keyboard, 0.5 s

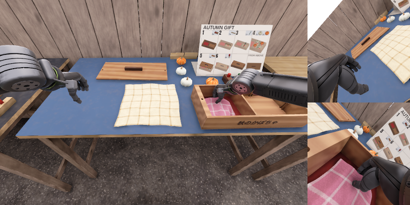R 317 452 454, 0 100 -5, -2 5 100, 13, tips 12 27 104, 18 52 105, 3 52 105, -11 53 102, -23 54 92. L -253 300 331, 0 100 9, 1 9 -100, 46, tips 12 -10 104, 18 -68 106, 3 -68 105, -11 -69 102, -23 -70 92. Base. Head 0 46. Camera 482, 0 72 70, 100 0 0

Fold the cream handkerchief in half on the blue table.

R> s1 z10 thumb 0 -3 0 index 0 4 0 middle 0 4 0 ring 0 5 0 little 0 5 0
